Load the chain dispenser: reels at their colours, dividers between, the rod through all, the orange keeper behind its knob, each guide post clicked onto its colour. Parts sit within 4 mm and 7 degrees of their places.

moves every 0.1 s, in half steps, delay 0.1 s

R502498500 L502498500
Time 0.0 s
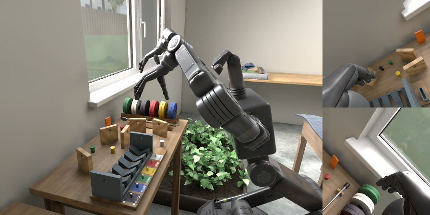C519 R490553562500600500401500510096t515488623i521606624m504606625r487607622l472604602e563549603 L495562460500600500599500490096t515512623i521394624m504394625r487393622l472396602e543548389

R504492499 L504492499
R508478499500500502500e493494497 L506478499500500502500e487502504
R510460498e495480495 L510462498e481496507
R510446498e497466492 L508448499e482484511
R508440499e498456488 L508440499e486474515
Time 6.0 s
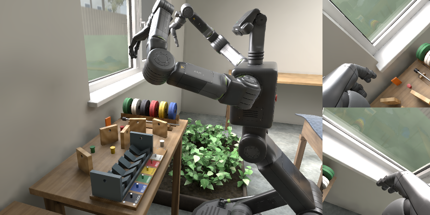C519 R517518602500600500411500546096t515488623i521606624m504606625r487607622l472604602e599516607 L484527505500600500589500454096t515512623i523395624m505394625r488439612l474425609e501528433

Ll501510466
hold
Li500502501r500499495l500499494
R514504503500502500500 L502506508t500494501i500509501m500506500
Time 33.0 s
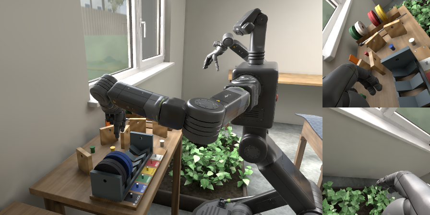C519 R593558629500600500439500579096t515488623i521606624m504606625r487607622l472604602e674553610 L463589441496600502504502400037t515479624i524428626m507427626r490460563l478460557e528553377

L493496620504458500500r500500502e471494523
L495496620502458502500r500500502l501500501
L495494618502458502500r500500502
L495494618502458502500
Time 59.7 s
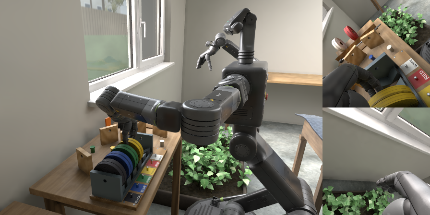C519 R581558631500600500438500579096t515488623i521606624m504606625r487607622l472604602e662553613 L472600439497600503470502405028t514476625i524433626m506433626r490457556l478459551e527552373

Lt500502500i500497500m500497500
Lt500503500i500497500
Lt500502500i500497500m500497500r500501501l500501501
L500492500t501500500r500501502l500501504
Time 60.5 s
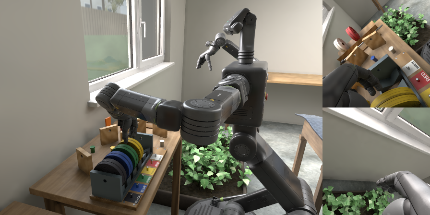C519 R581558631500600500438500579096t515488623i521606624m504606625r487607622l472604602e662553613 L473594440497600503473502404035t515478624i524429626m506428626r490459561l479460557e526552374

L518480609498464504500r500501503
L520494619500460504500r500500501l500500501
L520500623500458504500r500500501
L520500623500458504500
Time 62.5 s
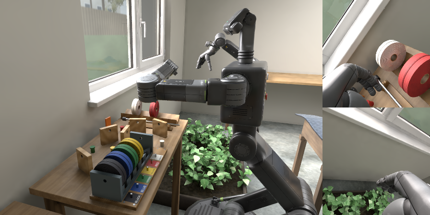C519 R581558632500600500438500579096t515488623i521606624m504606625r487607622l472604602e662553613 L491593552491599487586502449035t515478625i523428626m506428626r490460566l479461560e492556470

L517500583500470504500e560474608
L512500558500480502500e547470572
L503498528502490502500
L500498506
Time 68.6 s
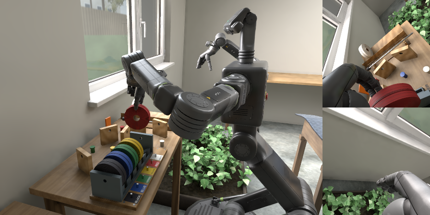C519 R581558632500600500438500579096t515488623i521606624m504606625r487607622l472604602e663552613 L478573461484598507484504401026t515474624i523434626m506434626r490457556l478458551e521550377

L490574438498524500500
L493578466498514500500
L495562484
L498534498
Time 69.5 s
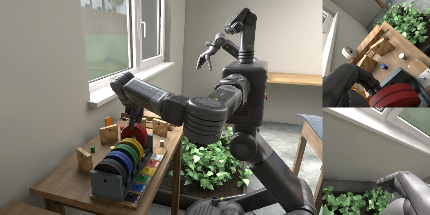C519 R581558631500600500438500579096t515488623i521606624m504606625r487607622l472604602e663552613 L477589450484598508470503405026t515474624i523434626m506434626r490457556l478458551e529551372

L498498502
L496498504
hold
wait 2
L500516502
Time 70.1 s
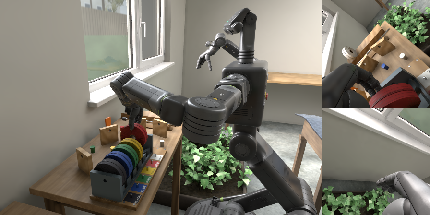C519 R581558631500600500438500579096t515488623i521606624m504606625r487607622l472604602e663552613 L476589450484598508470503405026t515474624i523434626m506434626r490457556l478458551e528551372

L500534502
L500546502
L498544502
L500538502
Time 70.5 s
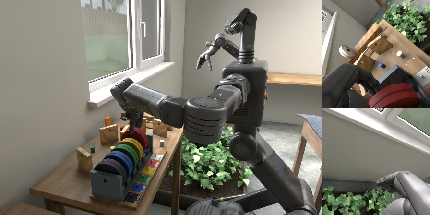C519 R581558631500600500438500579096t515488623i521606624m504606625r487607622l472604602e663552613 L476596451484598508470503405026t515474624i523434626m506434626r490457556l478458551e529551372

L500528500
L500514500
hold
hold
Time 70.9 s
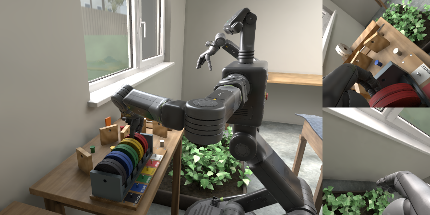C519 R581558631500600500438500579096t515488623i521606624m504606625r487607622l472604602e663552613 L477600451484598508470503405026t515474624i523434626m506434626r490457556l478458551e529551372

L498500502t501490498i500505499m499505499
L498502502t500497499i500502499m500502499
Lt500501500i500499500m500499500
Lt500501500i500498500
Lt500501500i500498500m500498500
Lt500502500i500497500m500497500
Lt500503500i500497500m500496500
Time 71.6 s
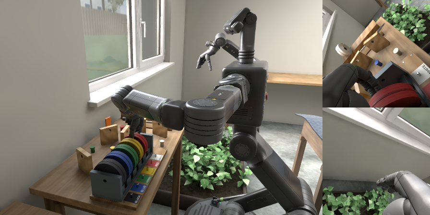C519 R581558631500600500438500579096t515488623i521606624m504606625r487607622l472604602e663552613 L476600451484598508470503405030t515477624i524432626m506432626r490457556l478458551e529551372

Li500497500
L500486500t500501500r500502504l500500502
L500464502500498500500
L497450522500492500500r500501502
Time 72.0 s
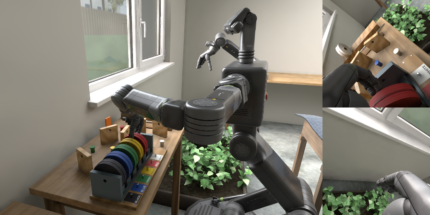C519 R581558631500600500438500579096t515488623i521606624m504606625r487607622l472604602e663552613 L477599451484598508470503405036t515479624i524428626m506428626r490458558l478459552e529551372

L494450556500480498500r500501503l500501502
L491464590500470496500t500499500r500502503l501502503
L490482610502462496500m500500499r500502503l500501503
L488496620504460498500r500501503e436504546
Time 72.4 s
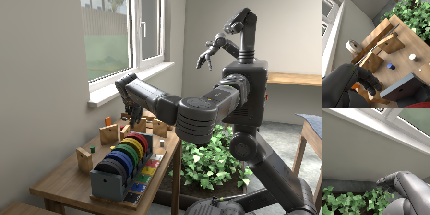C519 R581558631500600500438500579096t515488623i521606624m504606625r487607622l472604602e663552613 L475591465485599505487503401035t515478624i524428626m506428626r490461562l478460555e521552377

L488500621504458498500l500500502e432498556
L488500620502458498500r500500502
L490502620502458496500l501500502
L490502618504458496500r500499501
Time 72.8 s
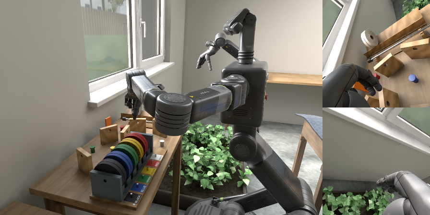C519 R581558632500600500438500579096t515488623i521606624m504606625r487607622l472604602e662553613 L473591485485599503511505401035t515478624i524428626m506428625r490461564l478460557e510552386

L490502618504458498500r500499501
L488502619504458498500r500499501l500501501
L488502618502458498500
L488502619502456496500
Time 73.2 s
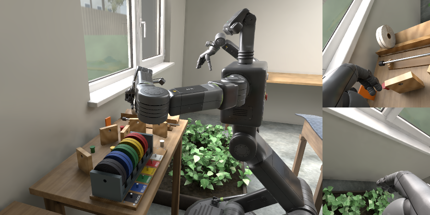C519 R581558632500600500438500579096t515488623i521606624m504606625r487607622l472604602e662553613 L472591508487599501538506408035t515478624i524428626m506428625r490460566l479461559e497552405

L488502617502456498500e459492632
L488502617504458498500e471492633
L490502616502458498500e481492641
L490502614502458496500e493494642
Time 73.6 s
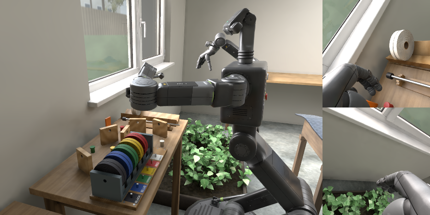C519 R581558632500600500438500579096t515488623i521606624m504606625r487607622l472604602e662553613 L470592532490599499562506422035t515478624i524428626m506428625r490460566l478461559e488551430

L490502616502458498500
L488502617504458498500
L490502614502458498500
L490502612502458498500
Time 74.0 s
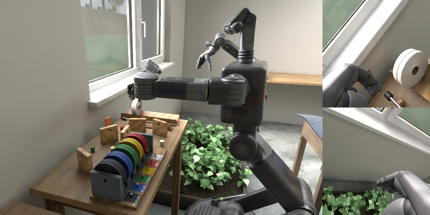C519 R581559632500600500438500579096t515488623i521606624m504606625r487607622l472604602e663552613 L468592555493600498582505442035t515478624i524428626m506428625r490460566l478461559e488551458

L490500610502460498500
L491500596504466498500
L493500574502472498500
L494498544502482500500
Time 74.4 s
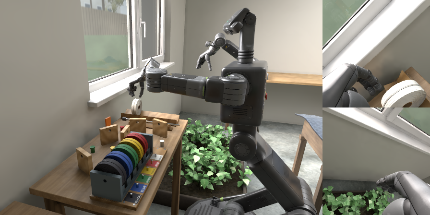C519 R581559632500600500438501579096t515488623i521606624m504606625r487607622l472604602e662552613 L466593575496600497593503464035t515478624i524428626m506428625r490460566l478461559e499550485

hold
L498498500
hold
hold
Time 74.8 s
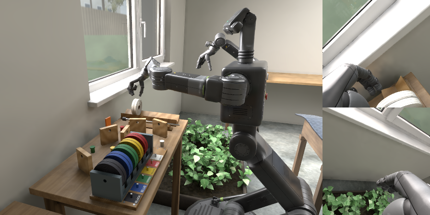C519 R581558632500600500438500579096t515488623i521606624m504606625r487607622l472604602e662552613 L466593579496600498595503470035t515478624i524428626m506428625r490460566l478461559e505550494

hold
hold
L502496496
L504496494
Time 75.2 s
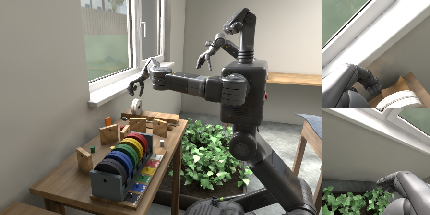C519 R581559632500600500438500579096t515488623i521606624m504606625r487607622l472604602e662552613 L466593580495600498595504470035t515478624i524428626m506428625r490460566l478461559e505550494

hold
hold
hold
L502516498e500502502
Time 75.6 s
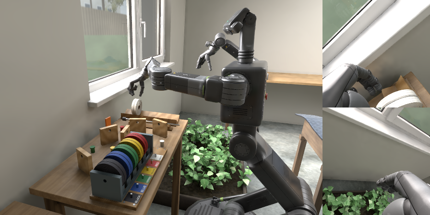C519 R581558632500600500438500579096t515488623i521606624m504606625r487607622l472604602e662552613 L466593579495600498595504470035t515478624i524428626m506428625r490460566l478461559e504550493

L502534498
L500544496
L500538496
L502524496
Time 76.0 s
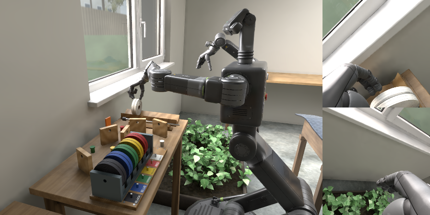C519 R581558632500600500438500579096t515488623i521606624m504606625r487607622l472604602e662553613 L466599579495600498595504470035t515478624i524428626m506428625r490460566l478461559e504552493

L502508498
hold
hold
hold
Lt500495500i500506500m500504500
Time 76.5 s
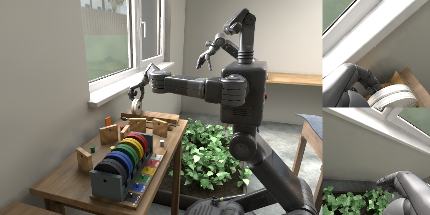C519 R581558632500600500438500579096t515488623i521606624m504606625r487607622l472604602e662553613 L466602579496600498595504470035t515478624i524428626m506428625r490460566l478461559e504554493

hold
Lt500495500i500506500m500504500
Lt500501500i500501500m500504500
Lt500498499i500502499m500501500
Lt501492498i499504499m500501499r500500499
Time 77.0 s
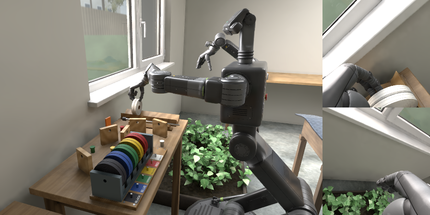C519 R581558632500600500438500579096t515488623i521606624m504606625r487607622l472604602e662553613 L466601579496600498595504470028t515475625i524433626m506432625r490460566l478461559e504554493

Lt501487497i499506498m500503498r500500497l501500497
Lt501486497i499507498m500505498
Li499508498r500500497
Lr500500497l501499498
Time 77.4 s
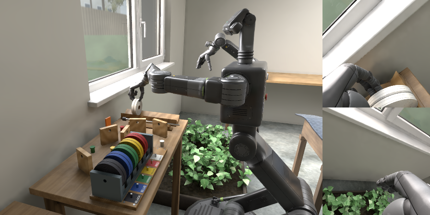C519 R581559632500600500438500579096t515488623i521606624m504606625r487607622l472604602e662553613 L466602579496600498595504470026t515474624i524433625m507433625r490460563l479461557e504554493

Ll501499498
Lr500500497l500500498
Ll500500498
L500494496r500499497l500500498
L502474496
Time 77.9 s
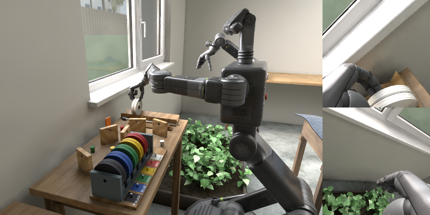C519 R581558632500600500438500579096t515488623i521606624m504606625r487607622l472604602e662553613 L466602579496600498595504470026t515474624i524433625m507433625r491460559l479460553e504554493

L502448492500502500500t502487497l500499498
L503422474500510500500r499499499
L506414450500518500500
L507430418500528500500e442468398
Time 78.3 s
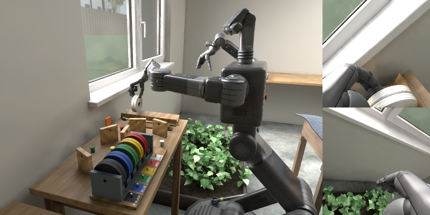C519 R581559632500600500438501579096t515488623i521606624m504606625r487607622l472604602e662553613 L466592577495600498594504466026t515474624i524433625m507433625r490459557l479459551e500549487

L512458397500536500500r500499499l500499499e439482374
L512474385500542498500e445496360
L514480385500544498500e459504363
L514484387500542498500e473504367
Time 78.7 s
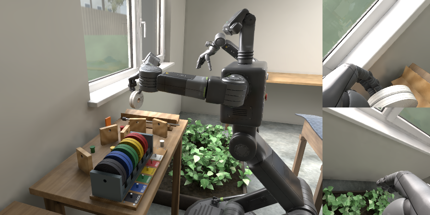C519 R581558632500600500438500578096t515488623i521606624m504606625r487607622l472604602e662553613 L468584560494600499585504448026t515473624i524433625m507433625r490458556l478458551e491546468

L516486387500542498500
L516484387500544498500
L514484385500544498500
L512482385500544500500
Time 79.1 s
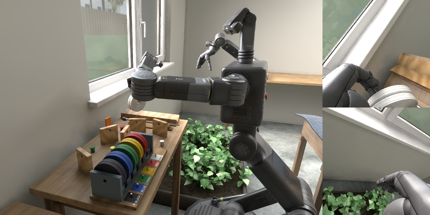C519 R581558632500600500438501578096t515488623i521606624m504606625r487607622l472604602e662552613 L471581539495600500567504426026t515473624i524433625m507433625r490458556l478458550e487548442

L512484385500542500500
L514484385498542498500
L514484387498542498500
L512484389500544498500
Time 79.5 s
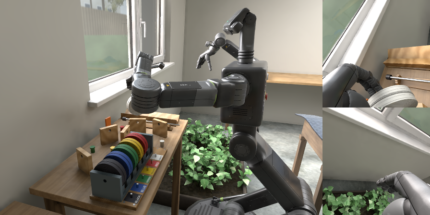C519 R581558632500600500438500578096t515488623i521606624m504606625r487607622l472604602e663552613 L474577515495600502541504409026t515473624i524433625m507433625r490458556l478458550e493550414

L510484388500544498500
L510484386500544498500
L512484385500542498500
L512484389500542498500
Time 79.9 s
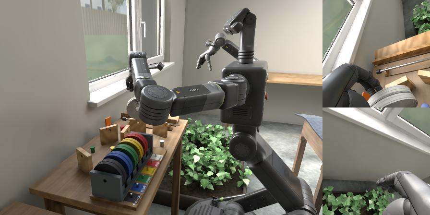C519 R581558632500600500438500579096t515488623i521606624m504606625r487607622l472604602e663552613 L476575496496600503516504401026t515473624i524433625m507433625r490458556l478458550e500552400

L510486390500542498500
L510496388500544500500
L510514392500542500500
L507546412498534498500
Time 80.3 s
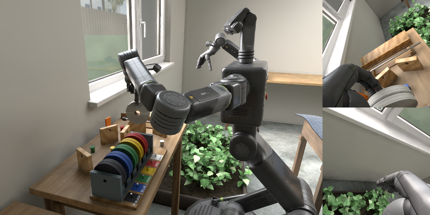C519 R581558632500600500438500579096t515488623i521606624m504606625r487607622l472604602e663552613 L479573472496600504485504401026t515473624i524433625m507433625r490458556l478458550e513552384

L506574436498524498500
L503580466498514498500
L499564484
L498536498
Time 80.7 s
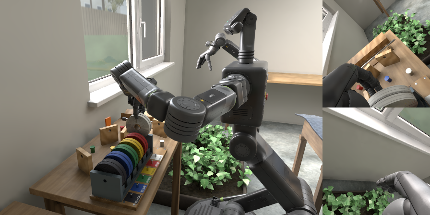C519 R581558631500600500438500579096t515488623i521606624m504606625r487607622l472604602e663552613 L480584461497600504471503404026t515473624i524433625m507433625r490458556l478458550e518553379

L498512500500500500500
hold
L500498500
hold
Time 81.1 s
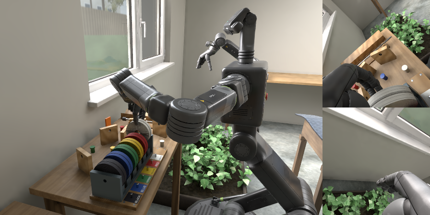C519 R581558632500600500438500579096t515488623i521606624m504606625r487607622l472604602e663552613 L480589461497600504470503405026t515473624i524433625m507433625r490458556l478458550e519554379

hold
hold
L496500502
hold
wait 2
